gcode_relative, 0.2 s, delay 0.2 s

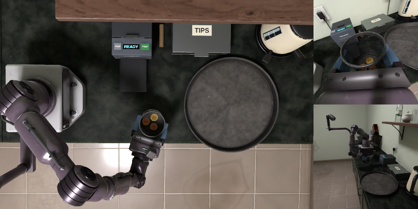R 358 -77 144, 28 94 -21, 96 -28 0, 79. Camera 348 19 1100, 3 -4 -100, 100 1 3

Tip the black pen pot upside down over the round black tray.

G91 G1 X50.9 Y0.5 Z-3.5 A-1.4 B-2.4 C-9.8 S74.4
